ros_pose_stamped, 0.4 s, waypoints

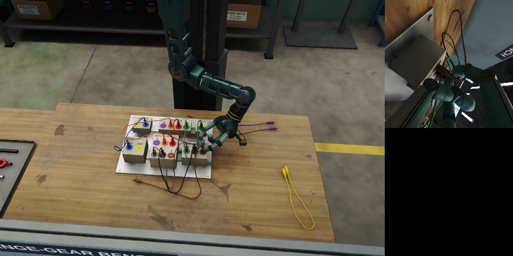R 272 199 936, 87 -40 -30, 27 -15 95, 25, tips 0 30 106, 14 8 152, -14 8 152. Base. Camera 901 438 1866, -58 -27 -77, -42 91 0
pose: {position: {x: 0.2720, y: 0.1985, z: 0.9357}, orientation: {x: 0.684, y: 0.429, z: 0.323, w: 0.493}}
gripper: {position: 0.0249}
thumb: {thumb_x: 0.0000, thumb_y: 0.0297, thumb_z: 0.1063}
index: {index_x: 0.0142, index_y: 0.0082, index_z: 0.1520}
middle: {middle_x: -0.0141, middle_y: 0.0081, middle_z: 0.1520}
base: {forward: 0.0000, left: 0.0000, turn_left: 0.000}

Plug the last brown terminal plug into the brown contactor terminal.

pose: {position: {x: 0.2422, y: 0.2141, z: 0.9695}, orientation: {x: 0.680, y: 0.438, z: 0.337, w: 0.482}}
gripper: {position: 0.0244}
thumb: {thumb_x: 0.0000, thumb_y: 0.0296, thumb_z: 0.1063}
index: {index_x: 0.0140, index_y: 0.0082, index_z: 0.1521}
middle: {middle_x: -0.0138, middle_y: 0.0083, middle_z: 0.1520}
